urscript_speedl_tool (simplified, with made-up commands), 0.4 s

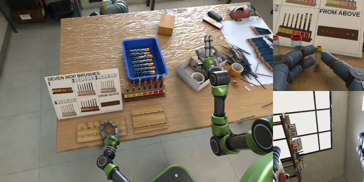R 393 752 763, -17 -26 95, 4 -97 -26, 126, tips 0 -75 146, 12 74 147, -12 74 147. L -147 1113 436, -33 0 94, 94 0 33, 8, tips 0 12 146, 12 -13 147, -12 -12 147. Base. Camera 1912, 3 85 52, 100 -3 0

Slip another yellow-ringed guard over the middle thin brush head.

right: speedl(in_tool([0.000, 0.000, 0.000, 0.00, 0.00, 0.00]), a=5)
right: rq_move(0)
right: set_thumb([0.000, 0.000, 0.000])
right: set_index([0.000, 0.000, 0.000])
right: set_middle([0.000, 0.000, 0.000])
left: speedl(in_tool([0.032, -0.001, -0.001, 0.00, 0.00, 0.00]), a=5)
left: rq_move(255)
left: set_thumb([0.000, 0.000, 0.000])
left: set_index([0.000, 0.000, 0.000])
left: set_middle([0.000, 0.003, -0.001])
set_base([0.000, 0.000, 0.000])
